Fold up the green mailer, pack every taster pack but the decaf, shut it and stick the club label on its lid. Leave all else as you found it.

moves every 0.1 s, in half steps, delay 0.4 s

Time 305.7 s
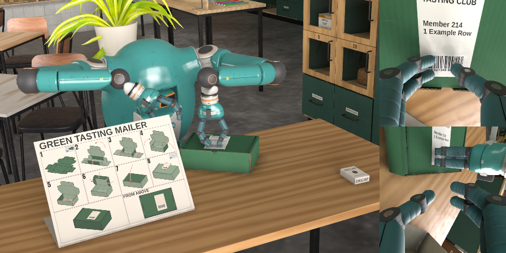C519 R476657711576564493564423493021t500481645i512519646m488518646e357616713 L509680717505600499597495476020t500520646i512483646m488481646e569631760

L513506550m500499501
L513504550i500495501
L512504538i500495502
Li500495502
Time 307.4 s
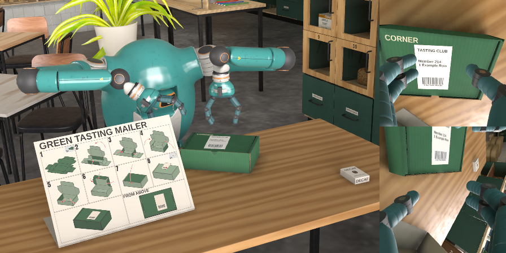C519 R476657711576564493564423493068t500456646i512542647m488542646e357616713 L524663731501600500597499476070t500543646i512456647m488456647e581622778

L599482447503500511500
L598482445502500512500
L589484450501500510500e485486471
L578486455502500508500e479482466
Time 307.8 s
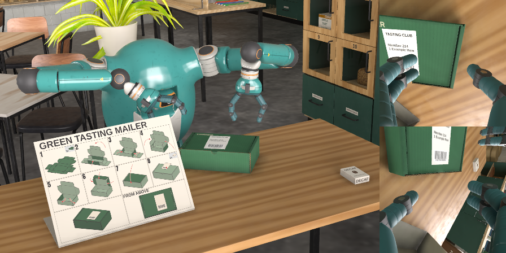C519 R476657711576564493564423493069t500456646i512543647m488543646e357616713 L544659719490599503597510477070t500544646i512457646m488457647e583621782

L553490469501500504500
L521498485
hold
hold
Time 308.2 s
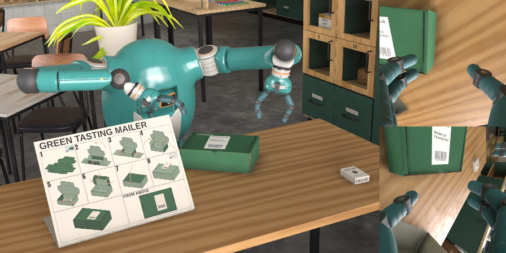C519 R476657711576564493564423493069t500456646i512543647m488543646e357616713 L565656709481598506595520477070t500544646i512457646m488457647e580619776

L500498500
hold
R498500501 L500500500
hold
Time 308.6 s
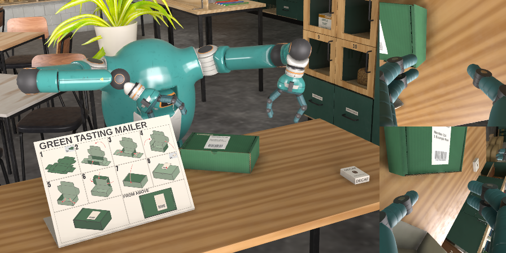C519 R476657711576564493564423493069t500456646i512543647m488543646e357616713 L569655706480598506595521477070t500544646i512457646m488457647e578619774

hold
hold
hold
hold
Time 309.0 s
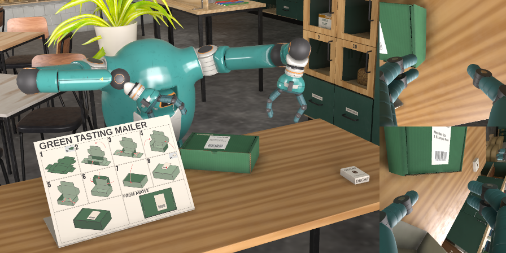C519 R476657711576564493564423493069t500456646i512543647m488543646e357616714 L569655706480598506595521477070t500544646i512457646m488457647e578619774

hold
hold
hold
hold
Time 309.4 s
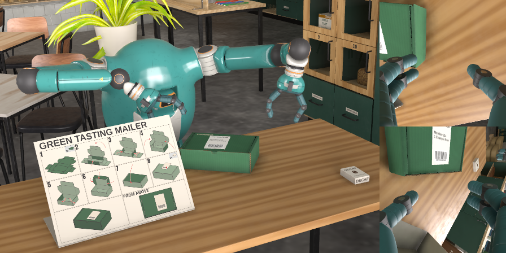C519 R476657711576564493564423493069t500456646i512543647m488543646e357616714 L569655706480598506595521477070t500544646i512457646m488457647e578619774

hold
hold
hold
hold
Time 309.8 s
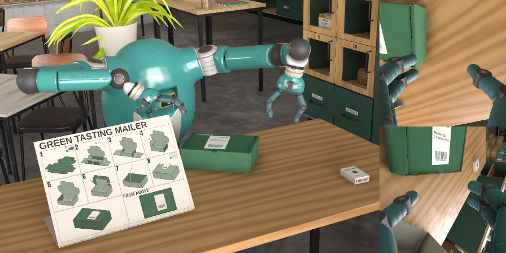C519 R476657711576564493564423493069t500456646i512543647m488543646e357616714 L569655706480598506595521477070t500544646i512457646m488457647e578619774

done
